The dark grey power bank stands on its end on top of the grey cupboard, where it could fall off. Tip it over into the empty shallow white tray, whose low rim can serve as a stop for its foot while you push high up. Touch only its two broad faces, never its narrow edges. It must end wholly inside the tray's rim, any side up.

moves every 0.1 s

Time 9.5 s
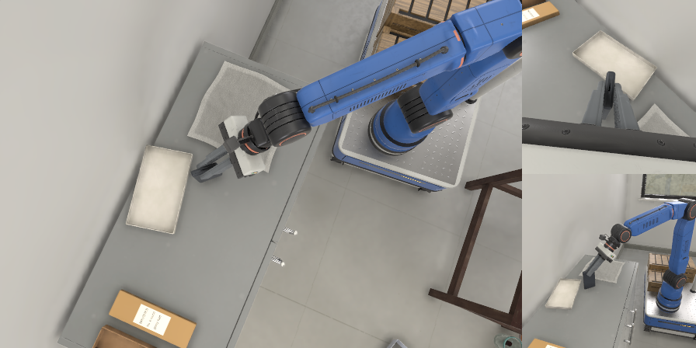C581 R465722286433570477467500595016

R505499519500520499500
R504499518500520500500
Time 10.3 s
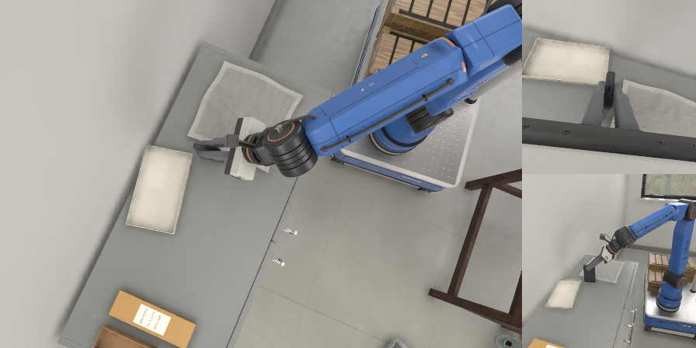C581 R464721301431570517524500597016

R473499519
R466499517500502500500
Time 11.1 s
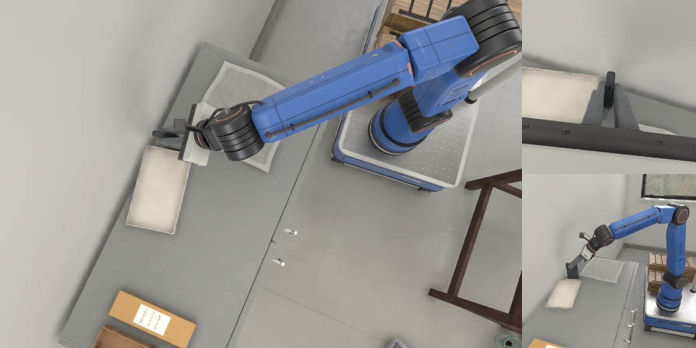C581 R439721307431571515520499598016

R495499489509498498500
R497499488515499497500
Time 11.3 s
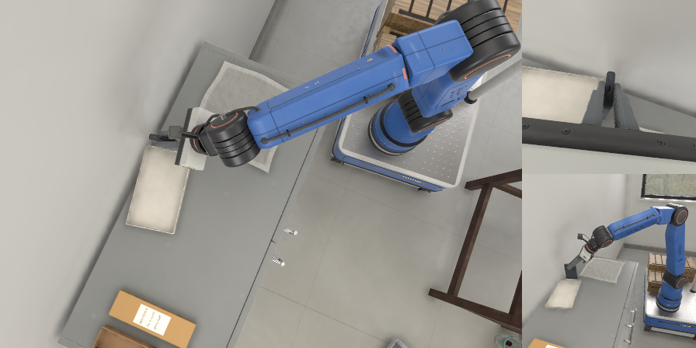C581 R438721305431570518519493598016

R498500487518500496500
R498500486518500496500
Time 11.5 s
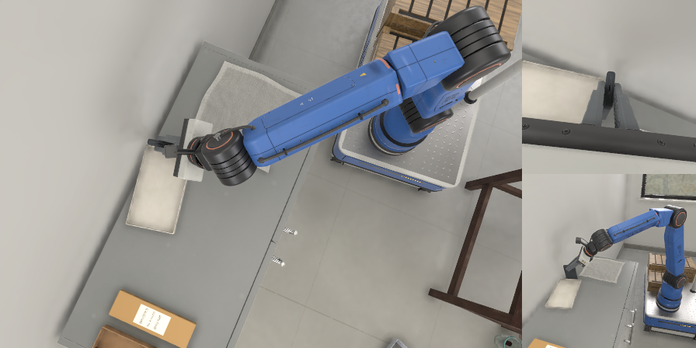C581 R437722302433569528518479596016

R498500485518500496500
R497499485518500496500
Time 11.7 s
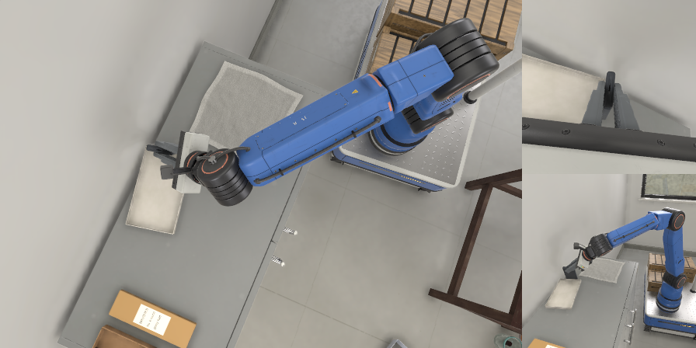C581 R437722299435566537517465592016

R497497484519500496500
R498496483519500496500
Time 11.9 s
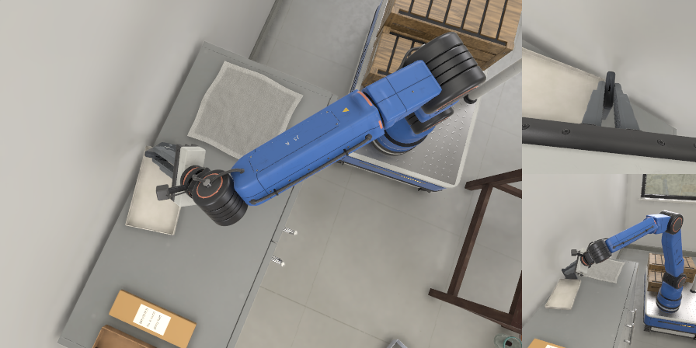C581 R436722296437562546516452586016

R498498482519500496500
R497499482519500497500
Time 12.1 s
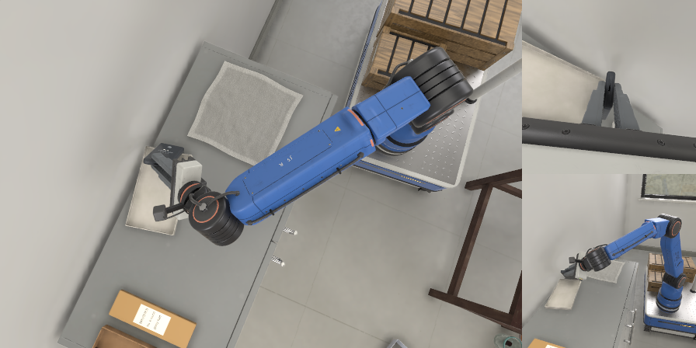C581 R435722292439557555514440579016

R497500481518500497500
R497502481515500498500
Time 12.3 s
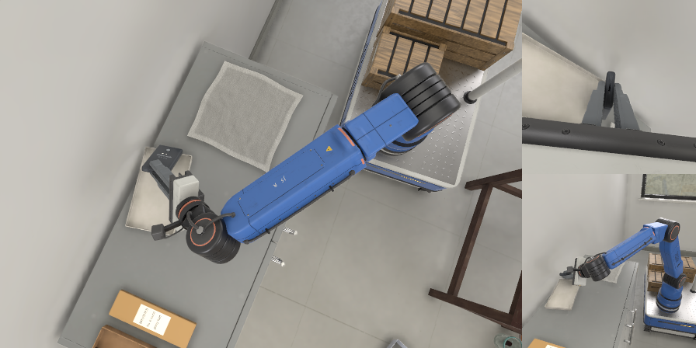C581 R434723288440551562513429570016

R498505482509500499500
R498507485504500499500
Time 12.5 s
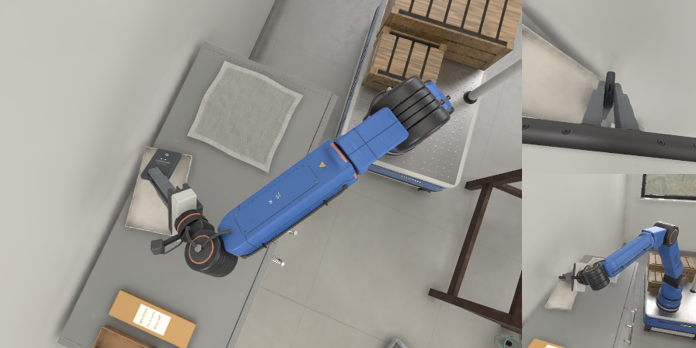C581 R434724284441546566512424564016

R499506488
R498506491
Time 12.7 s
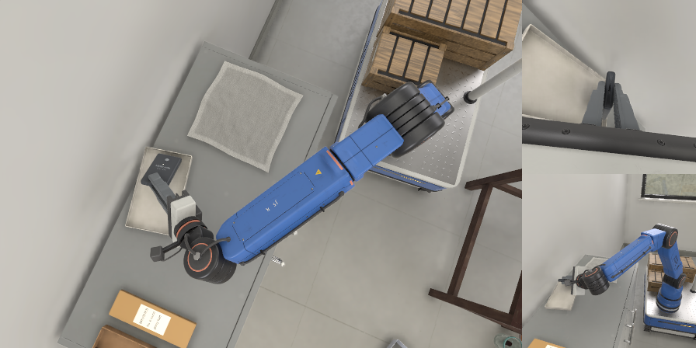C581 R433727281441546566511424563016

R500502496
hold
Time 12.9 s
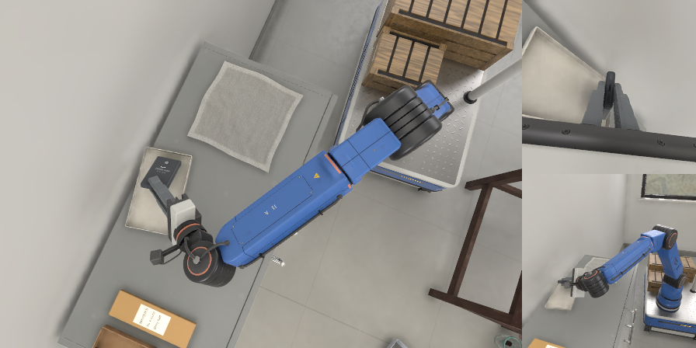C581 R433727280441545567512423563016

R501499500
hold
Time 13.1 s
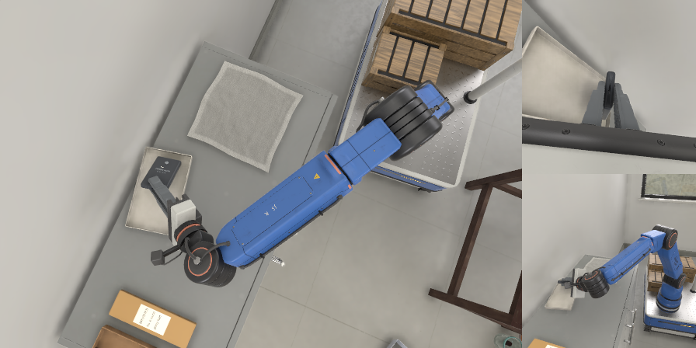C581 R433727279441545567512423563016

R501499500499500500510
R501499500499499500508
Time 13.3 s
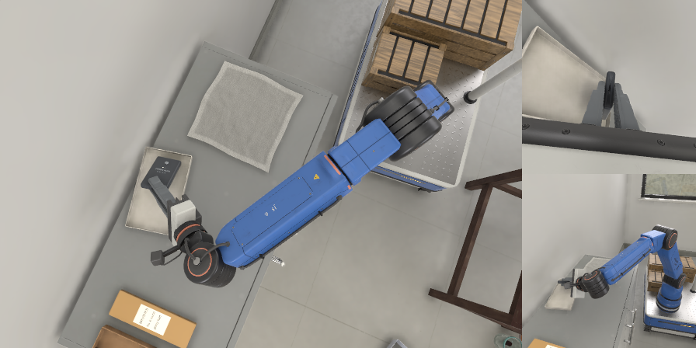C581 R433728279441545567512423562016

hold
R501498501499500500500
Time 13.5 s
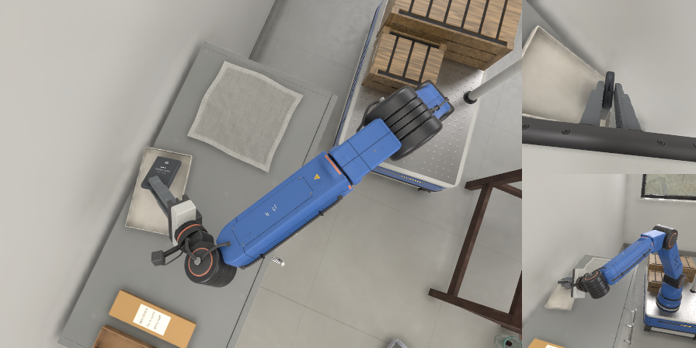C581 R433728279440545567511423562026

R501497500
R500492495
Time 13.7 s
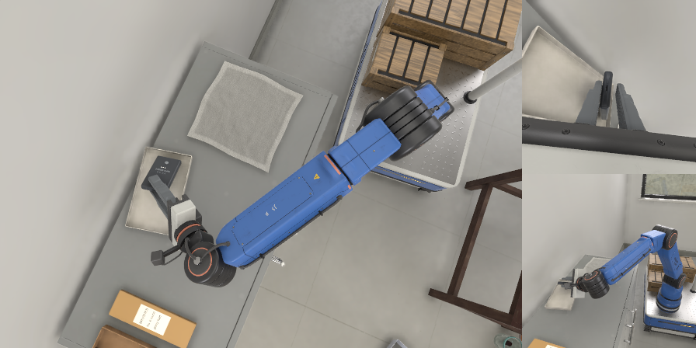C581 R433728279441545567512423563026

R498487488
R497480480
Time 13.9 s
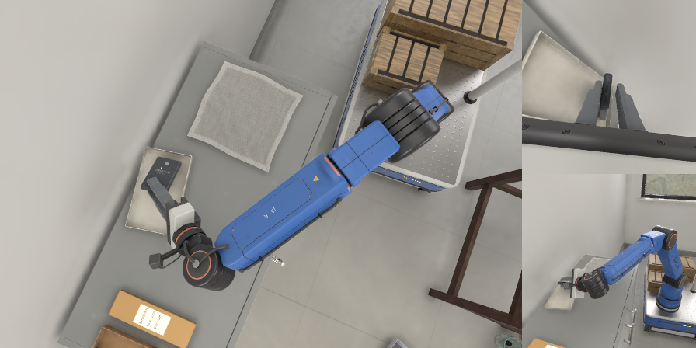C581 R432726277441546566511423563025

R497473475499500501540
R501466480493500502540
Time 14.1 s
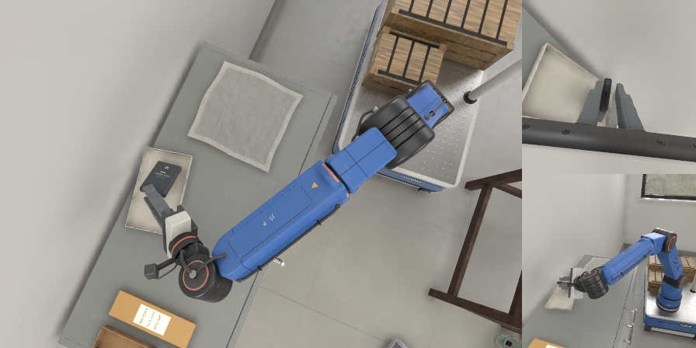C581 R431721271441546566512424563024

R506463489487500503540
R517464500483500504540
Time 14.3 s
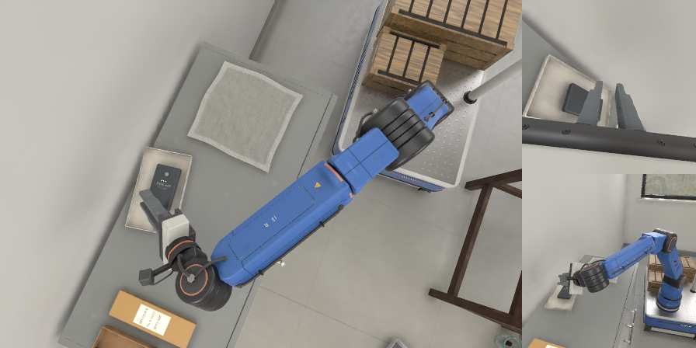C581 R432713269440551562513430570024

R526471506482499504540
R532475510481499504540
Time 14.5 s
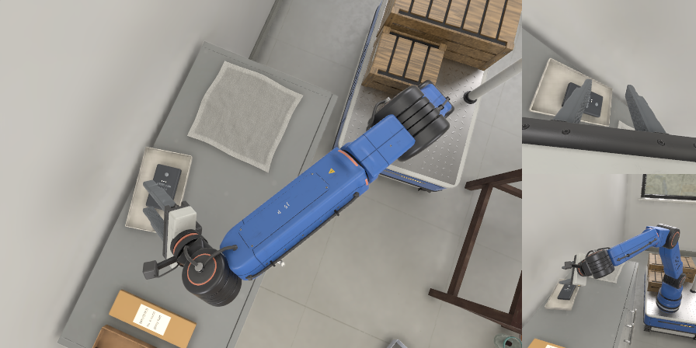C581 R437708270438557555515440579064

R533482510481500504540
R527488508485500503540
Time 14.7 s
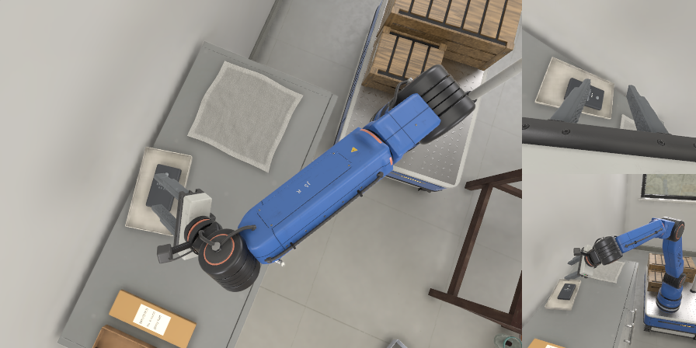C581 R444704272436562546516452586082

R519492505489500502540
R510496503494500500524
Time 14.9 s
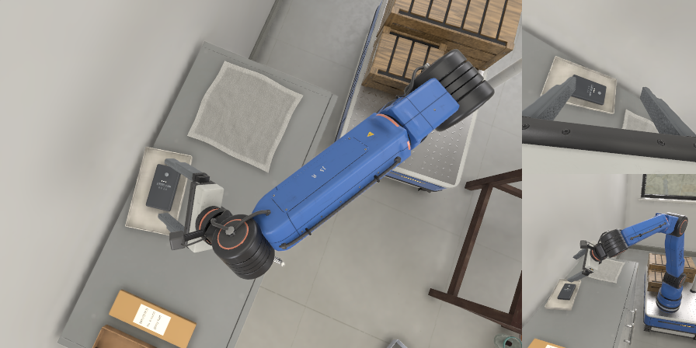C581 R448703273435564541517460590122

hold
hold
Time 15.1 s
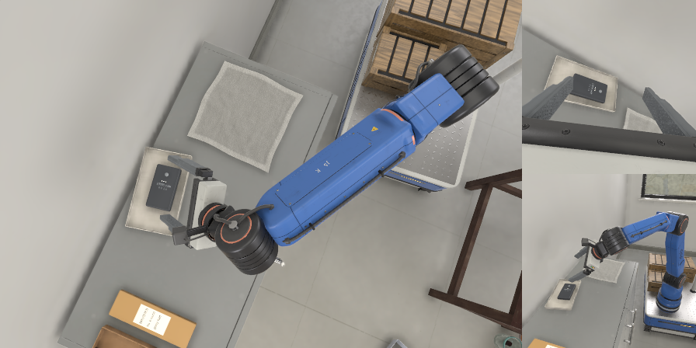C581 R449702273436565540517462591128

hold
hold
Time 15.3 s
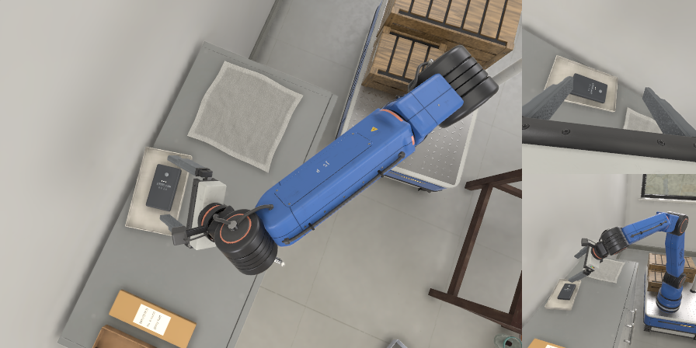C581 R449702273436565540517461591128

hold
hold
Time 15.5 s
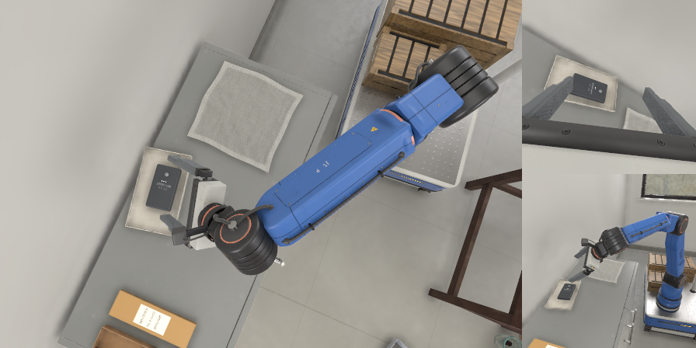C581 R449702273436565540517461591128

hold
hold
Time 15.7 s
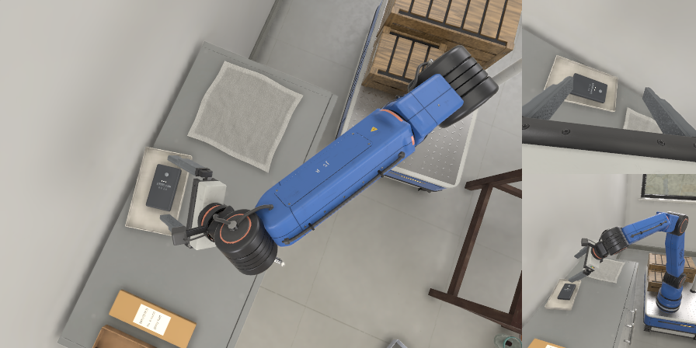C581 R449702273436565540517461591128

hold
hold
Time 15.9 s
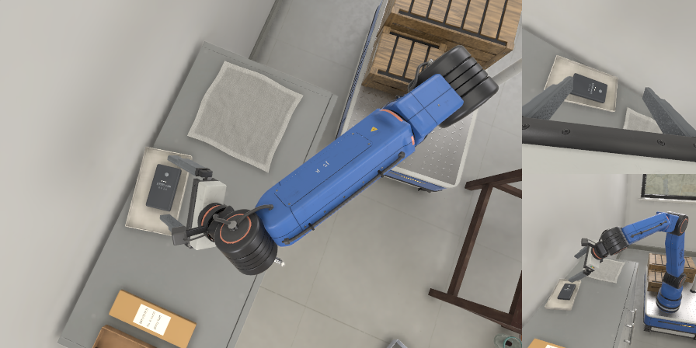C581 R449702273436565540517461591128

done
